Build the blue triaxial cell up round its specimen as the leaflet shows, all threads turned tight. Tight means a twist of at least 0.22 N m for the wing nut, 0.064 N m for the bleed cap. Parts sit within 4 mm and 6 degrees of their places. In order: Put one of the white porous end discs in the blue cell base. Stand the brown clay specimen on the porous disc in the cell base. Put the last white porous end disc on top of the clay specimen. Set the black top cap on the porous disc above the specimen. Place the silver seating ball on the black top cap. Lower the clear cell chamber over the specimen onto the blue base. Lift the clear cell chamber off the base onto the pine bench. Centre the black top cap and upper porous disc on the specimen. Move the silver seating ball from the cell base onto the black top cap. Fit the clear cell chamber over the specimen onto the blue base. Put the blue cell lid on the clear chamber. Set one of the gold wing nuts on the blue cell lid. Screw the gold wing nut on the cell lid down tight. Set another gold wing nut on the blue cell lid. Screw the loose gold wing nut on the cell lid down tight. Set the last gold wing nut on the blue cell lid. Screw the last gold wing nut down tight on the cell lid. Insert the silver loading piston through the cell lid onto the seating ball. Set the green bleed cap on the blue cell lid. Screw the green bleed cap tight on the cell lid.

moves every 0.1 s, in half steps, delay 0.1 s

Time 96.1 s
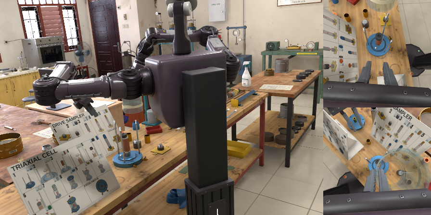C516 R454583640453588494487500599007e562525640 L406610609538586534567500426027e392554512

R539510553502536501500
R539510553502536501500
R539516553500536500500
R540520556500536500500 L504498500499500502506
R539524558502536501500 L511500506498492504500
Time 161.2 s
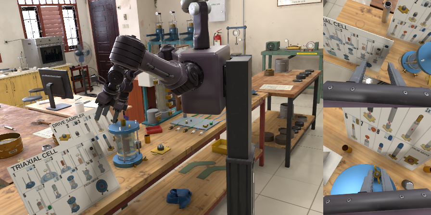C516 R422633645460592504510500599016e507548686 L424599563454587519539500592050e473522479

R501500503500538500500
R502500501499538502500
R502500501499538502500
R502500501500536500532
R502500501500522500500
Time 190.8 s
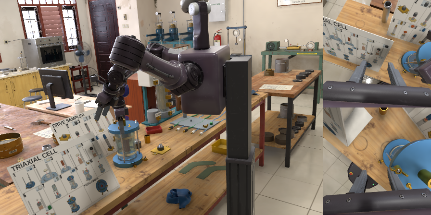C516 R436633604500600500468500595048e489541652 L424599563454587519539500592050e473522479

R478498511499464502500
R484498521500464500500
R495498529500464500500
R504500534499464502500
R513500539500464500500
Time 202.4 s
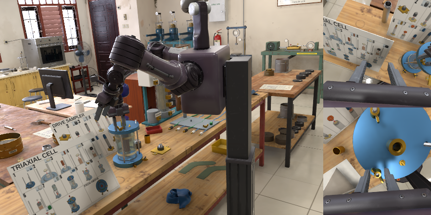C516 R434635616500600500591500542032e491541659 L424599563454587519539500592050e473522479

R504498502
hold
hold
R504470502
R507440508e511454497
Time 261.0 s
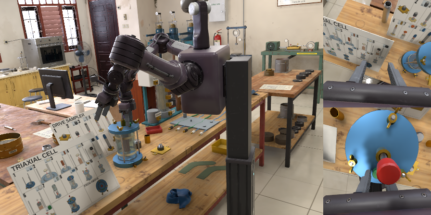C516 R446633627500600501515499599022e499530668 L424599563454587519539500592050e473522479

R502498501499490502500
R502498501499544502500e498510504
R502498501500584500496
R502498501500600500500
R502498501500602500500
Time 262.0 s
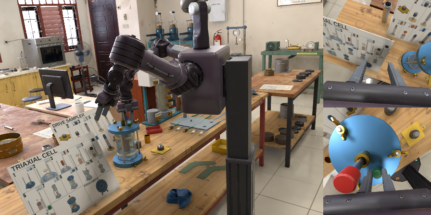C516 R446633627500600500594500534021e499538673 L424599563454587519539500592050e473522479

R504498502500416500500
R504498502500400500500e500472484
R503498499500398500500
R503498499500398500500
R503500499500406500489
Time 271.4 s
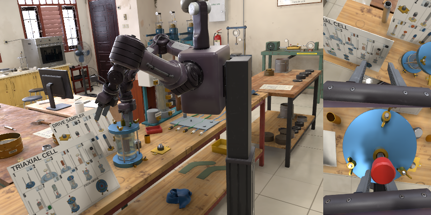C516 R446633627500600501516499599022e499530669 L424599563454587519539500592050e473522479

R504498502499490502500
R504498502500542500500e497508501
R504498502498584499495
R504498502500600500500
R504498502500602500500
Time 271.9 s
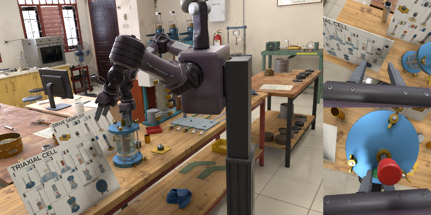C516 R446633627500600500548500588021e499534671 L424599563454587519539500592050e473522479

R504498502500602500500e497526510
R504498502500594500510
R504498502500556500507
R504498502500510500500
R505498503500458500500
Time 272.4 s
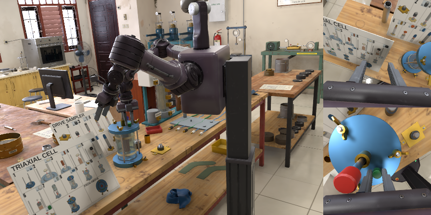C516 R446633627500600500594500533024e499538673 L424599563454587519539500592050e473522479

R504498500499416502500e500478488
R503500499499400502500
R503498499500398500500
R503498499500398500500
R504498502500406500489e501474482
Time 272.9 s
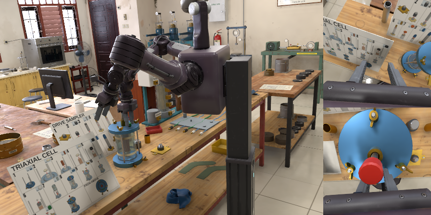C516 R446633627500600500541500591028e499532670 L424599563454587519539500592050e473522479

R504498502500444500500
R504498502500490500500
R504500502500542500500
R502500501499584502500
R504500502499600502500
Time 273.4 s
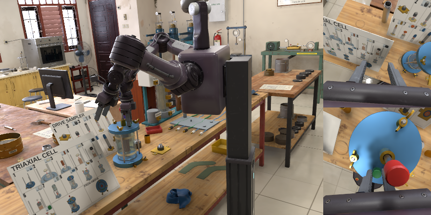C516 R446633627500600500530500595021e499532670 L424599563454587519539500592050e473522479

R504500502500602500500e495526509
R504500502500602500500
R503500504500594500510
R503500504500558500507
R504500505500510500500
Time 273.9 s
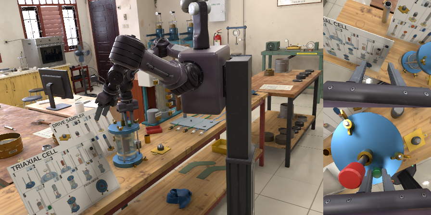C516 R446633627500600500594500535021e499539673 L424599563454587519539500592050e473522479

R504500505500458500500
R503498499500416500500e499476486
R503498499500400500500
R503498499500398500500
R503498499500398500500e500474484
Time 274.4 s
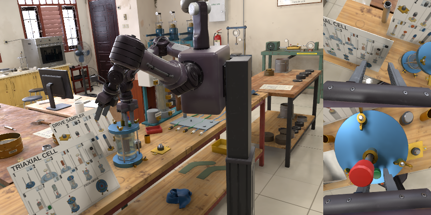C516 R446633627500600500558499581028e499533671 L424599563454587519539500592050e473522479

R504498502500404500490
R504498502499444502500
R504500502499492502500
R504500502500544500500
R504500502500582500497
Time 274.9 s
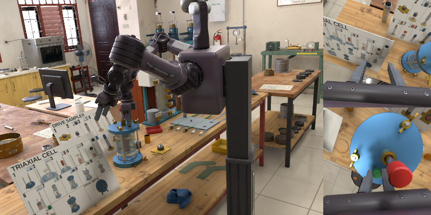C516 R446633627500600500522500598020e499531670 L424599563454587519539500592050e473522479

R504500502500598500500e497524510
R504500502500602500500
R504500502500602500500
R504500502500596500500
R504500502500560500500
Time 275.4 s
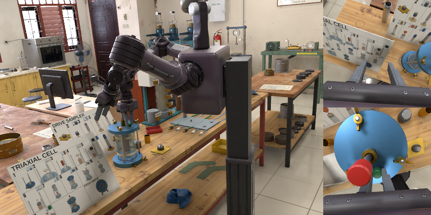C516 R446633627500600500588500547020e499538673 L424599563454587519539500592050e473522479

R505500503500520500500
hold
hold
R504498502500500500500
hold
hold
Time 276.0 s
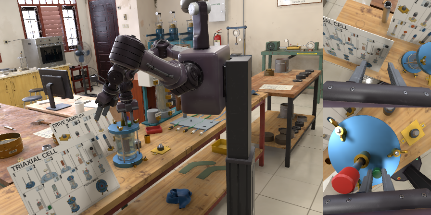C516 R446633627500600500595500530020e499539673 L424599563454587519539500592050e473522479

hold
R504498502500500500500
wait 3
R504500502500496500508
R505500503500486500500
R505500503500452500500
R505500503500416500500
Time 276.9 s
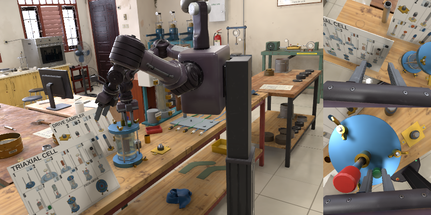C516 R446633627500600500589500545020e499538673 L424599563454587519539500592050e473522479

R504500502500400500500
R503498499500398500500e500472484
R503498499500398500500
R503498499498404499489
R502498501497442501500
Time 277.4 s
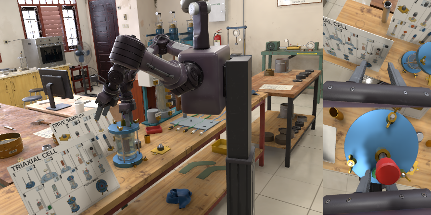C516 R446633627501600500515500599028e499532669 L424599563454587519539500592050e473522479

R504498502499490502500
R504498502500544500500
R504500502500584500500e496520507
R504500502500600500500
R503500504500602500500
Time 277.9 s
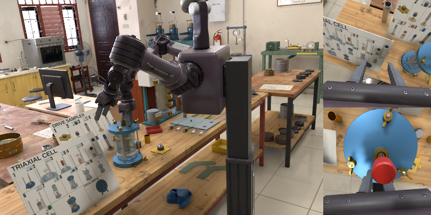C516 R446633627500600500557500583021e499535671 L424599563454587519539500592050e473522479

R503500504500602500500
R503500504500594500510
R503500504500558500507
R503500504500510500500
R504500505500456500500e499484490
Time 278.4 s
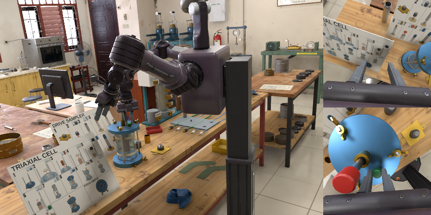C516 R446633627500600500594500534021e499540674 L424599563454587519539500592050e473522479

R504500505502416501500
R503498499500400500500
R504498497500398500500
R503498499499398502500
R504498502500406500490e501472485
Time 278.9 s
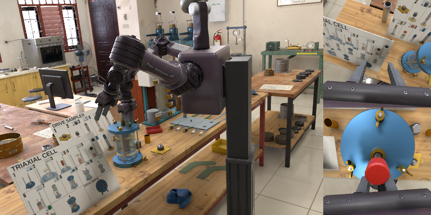C516 R446633627500600500532500595028e499533671 L424599563454587519539500592050e473522479

R504498502500444500500
R504498502500490500500
R504498502500542500500
R504498502500584500495
R504498502500600500500
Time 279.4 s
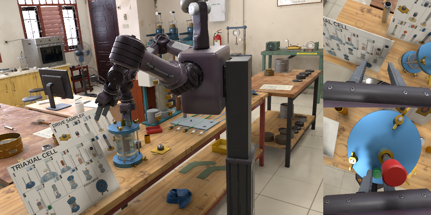C516 R446633627500600500539500592021e499534671 L424599563454587519539500592050e473522479

R504498502500602500500
R503498504500602500500e495522504
R503498504500594500510e497510501
R503498504502558501507
R503498504502512501500
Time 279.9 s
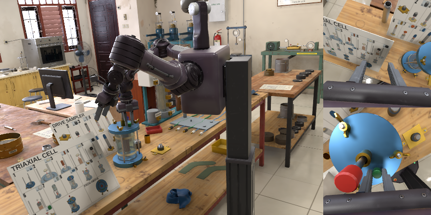C516 R446633627500600500594500533021e499538673 L424599563454587519539500592050e473522479

R504498505500458500500
R504498500500416500500e499476486
R504498497500400500500
R503498499500398500500
R503498499500398500500
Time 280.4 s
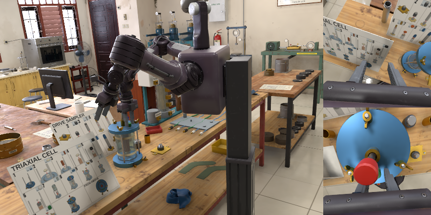C516 R446633627500600500550500586028e499533670 L424599563454587519539500592050e473522479

R504500502500404500489e501474482
R504500502498442499500
R504500502500490500500
R504500502500544500500
R504500502499584502500
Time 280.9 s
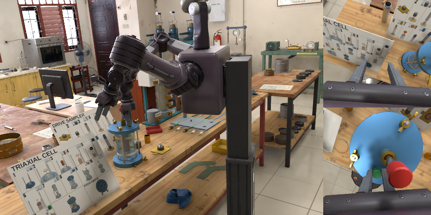C516 R446633627500600500522500598021e499530669 L424599563454587519539500592050e473522479

R504500502499600502500
R504500502500602500500
R504498502500602500500e496524507
R504498502500594500510
R504498502500558500507
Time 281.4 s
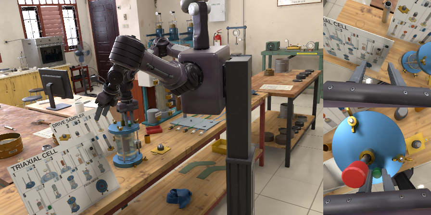C516 R446633627500600500592500540021e499538673 L424599563454587519539500592050e473522479

R504498502500510500500
R505500503500458500500
R505500503500418500500
R502498501500400500500e500470484
R502498501500396500500
